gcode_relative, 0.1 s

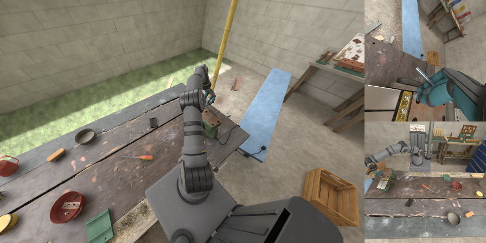R 371 -395 994, -5 34 -94, -65 -72 -23, 2, tips 13 30 104, 20 44 106, 5 46 106. Base. Head -38 52. Camera -1 111 1559, 49 -39 -78, -62 -78 0

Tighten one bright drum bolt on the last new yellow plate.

G91 G1 X1.6 Y0.6 Z-1.8 A0.0 B0.0 C0.0 S0.0
